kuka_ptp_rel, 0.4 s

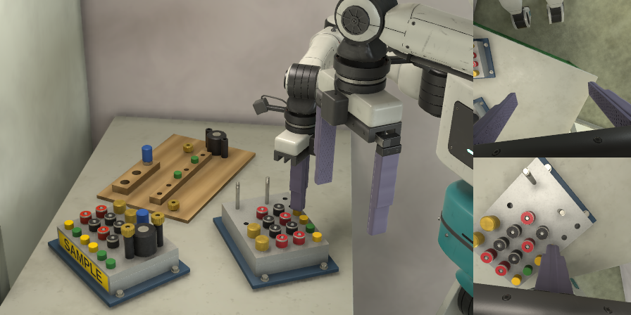R joints 90 87 -87 137 -87 92 105, 294 -333 81, 0 0 -100, -83 -56 0, 0. L joints 139 13 -111 74 -43 97 -125, 436 58 344, 0 0 -100, 0 100 0, 128. Torso joints 320. Base. Camera 946 826 894, -36 -80 -47, -91 40 1

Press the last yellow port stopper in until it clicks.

R: PTP_REL {A1 -1.60, A2 -0.12, A3 -1.06, A4 -0.33, A5 -1.88, A6 -1.77, A7 -0.23}
L: PTP_REL {A1 -0.19, A2 -0.37, A3 -0.03, A4 -0.64, A5 -0.01, A6 0.22, A7 -0.21}
